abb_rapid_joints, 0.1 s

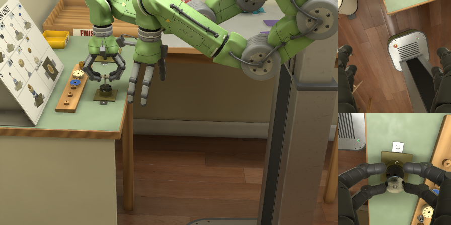R joints -12 -15 67 58 127 143 132, 478 -100 66, -1 4 -100, 100 8 -1, 22, tips 18 -19 131, 18 19 131, -18 21 131, -18 -21 131. L joints -13 -59 92 87 115 159 -165, 344 119 147, 4 -8 -100, -34 -94 6, 126, tips 18 74 147, 18 -74 147, -18 -74 147, -18 74 147. Torso joints 739. Base. Camera 329 1454 795, -3 -88 -48, -100 2 2
T_ROB_R: MoveAbsJ [-12.2,-14.9,66.6,58.4,126.6,142.9,132.4], vmax, fine, tool0;
T_ROB_R: g_MoveTo 22.3;
T_ROB_R: Set_thumb [18.5,-18.9,130.9];
T_ROB_R: Set_index [18.4,19.4,130.8];
T_ROB_R: Set_middle [-18.4,21.4,131.2];
T_ROB_R: Set_ring [-18.4,-21.5,131.1];
T_ROB_L: MoveAbsJ [-13.1,-58.8,91.5,87.4,114.7,159.2,-164.5], vmax, fine, tool0;
T_ROB_L: g_MoveTo 126.1;
T_ROB_L: Set_thumb [18.4,74.0,146.6];
T_ROB_L: Set_index [18.4,-74.1,146.5];
T_ROB_L: Set_middle [-18.4,-74.1,146.5];
T_ROB_L: Set_ring [-18.4,74.1,146.5];
Set_torso [739.1];
Set_base [0.0,0.0,0.0];

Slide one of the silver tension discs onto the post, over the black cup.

T_ROB_R: MoveAbsJ [-12.5,-15.5,66.7,59.0,126.5,142.9,132.6], vmax, fine, tool0;
T_ROB_R: g_MoveTo 22.2;
T_ROB_R: Set_thumb [18.4,-18.8,130.9];
T_ROB_R: Set_index [18.4,20.0,131.2];
T_ROB_R: Set_middle [-18.4,-1.6,118.2];
T_ROB_R: Set_ring [-18.4,1.5,118.1];
T_ROB_L: MoveAbsJ [-13.1,-58.9,91.5,87.4,114.7,159.2,-164.5], vmax, fine, tool0;
Set_base [-0.1,0.1,0.0];
